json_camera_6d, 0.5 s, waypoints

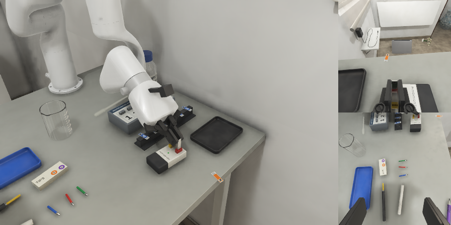R -325 89 439, 31 38 87, 71 51 -48, 89. L 10 57 696, 56 79 -23, -76 39 -51, 9. Camera 1298, -2 -81 -58
{"right": {"position": [-0.325, 0.089, 0.439], "rotation": [0.627, -0.770, 0.113, 0.712, 0.510, -0.482], "gripper": 0.089}, "left": {"position": [0.010, 0.057, 0.696], "rotation": [0.317, -0.467, -0.826, -0.765, 0.389, -0.514], "gripper": 0.009}}

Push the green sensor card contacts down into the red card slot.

{"right": {"position": [-0.325, 0.089, 0.439], "rotation": [0.628, -0.770, 0.113, 0.712, 0.510, -0.482], "gripper": 0.089}, "left": {"position": [0.007, 0.064, 0.706], "rotation": [0.334, -0.448, -0.829, -0.763, 0.388, -0.517], "gripper": 0.000}}
